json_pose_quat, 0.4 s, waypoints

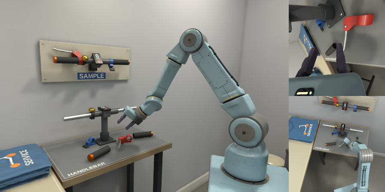R 594 -60 101, 68 17 -72, -55 -53 -64, 46. Base. Camera 182 775 410, 35 -92 -16, -93 -36 2
{"arm": {"position": [0.594, -0.060, 0.101], "rotation": [0.245, -0.827, 0.418, -0.285], "gripper": 0.046}, "base": [0.000, 0.000, 0.000]}

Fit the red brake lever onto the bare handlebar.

{"arm": {"position": [0.588, -0.065, 0.057], "rotation": [0.305, -0.799, 0.483, -0.189]}}
